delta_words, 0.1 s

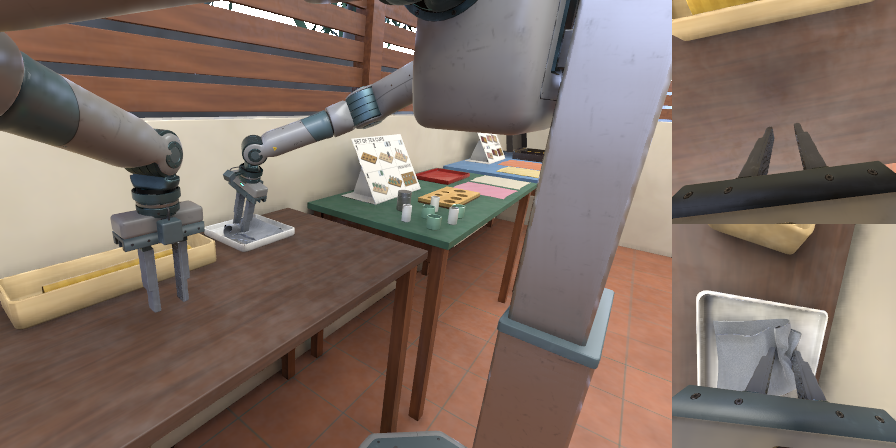R -288 396 1086, -24 95 20, -73 -31 61, 32. L -283 348 558, -3 100 3, 67 0 75, 38. Base. Camera 430, 1 33 94, 100 -4 0

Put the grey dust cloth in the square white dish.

R right 0 tipaway 0 close 1 L right 0 tipaway 0 B500500500
